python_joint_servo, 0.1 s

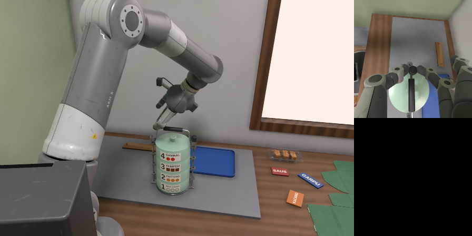R joints 30 26 -12 96 16 89 -69, 574 -207 295, 25 54 -80, 95 -31 9, 16, tips 0 -21 175, 30 94 176, 0 18 178, -30 94 176. Torso joints 737. Base. Camera -344 -183 777, 89 -9 -45, -9 -100 1
arm.servo_j([0.530, 0.459, -0.206, 1.675, 0.275, 1.557, -1.207])
arm.gripper.move(0.016)
arm.move_thumb(0.000, -0.021, 0.175)
arm.move_index(0.030, 0.094, 0.176)
arm.move_middle(0.000, 0.018, 0.178)
arm.move_ring(-0.030, 0.094, 0.176)
torso.move(0.737)
base.move(0.000, 0.000, 0.000)

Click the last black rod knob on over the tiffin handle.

arm.servo_j([0.528, 0.463, -0.206, 1.677, 0.276, 1.552, -1.203])
arm.gripper.move(0.001)
arm.move_thumb(0.000, -0.014, 0.173)
arm.move_index(0.030, 0.095, 0.177)
arm.move_middle(0.000, 0.005, 0.174)
